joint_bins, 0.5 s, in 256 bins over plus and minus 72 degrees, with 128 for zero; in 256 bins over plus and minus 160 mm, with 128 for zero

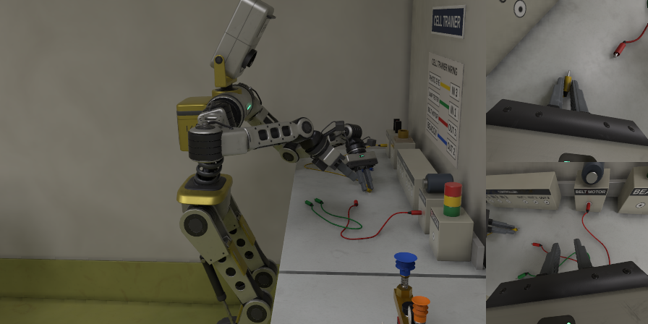R joints 104 89 -107 132 -114 47 33, 438 -285 153, 68 25 -69, 34 -94 0, 28. L joints 38 11 -34 89 -133 82 -26, 514 4 16, 24 -53 -82, -91 -42 0, 14. Torso joints 404. Base. Camera 353 -1710 600, -15 95 -27, 99 14 -5

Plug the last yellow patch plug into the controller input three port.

128 128 128 128 128 128 128 64 130 127 130 130 128 133 130 0 128 128 128 128
